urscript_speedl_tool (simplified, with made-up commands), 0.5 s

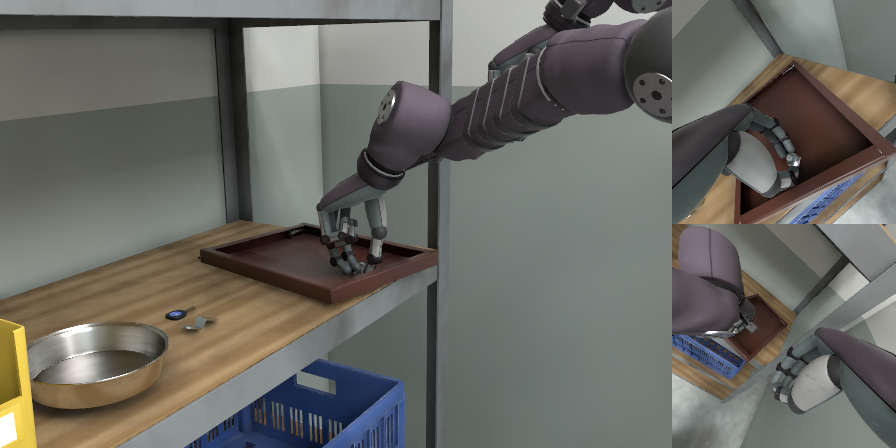R 254 136 1020, 0 100 0, -84 0 55, 0, tips 14 38 138, 22 47 141, 4 45 140, -13 47 136, -27 49 121. L 26 322 994, 1 100 -1, 72 -1 -69, 19, tips 14 -25 139, 23 -59 140, 6 -60 140, -9 -33 63, -22 -33 57. Camera 341, -1 25 97, 100 2 0

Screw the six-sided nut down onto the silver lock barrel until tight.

right: speedl(in_tool([-0.001, 0.001, 0.000, 0.00, 0.00, 0.00]), a=5)
right: rq_move(254)
right: set_thumb([0.000, 0.000, 0.000])
right: set_index([0.000, 0.000, 0.000])
right: set_middle([0.000, 0.000, 0.000])
right: set_ring([0.000, 0.000, 0.000])
right: set_little([0.000, 0.000, 0.000])
left: speedl(in_tool([0.001, 0.002, 0.001, 0.01, 0.00, -0.94]), a=5)
left: rq_move(199)
left: set_thumb([0.000, 0.000, 0.000])
left: set_index([0.000, -0.004, -0.001])
left: set_middle([0.000, -0.003, -0.001])
left: set_ring([0.000, 0.000, 0.011])
left: set_little([0.000, 0.003, 0.010])
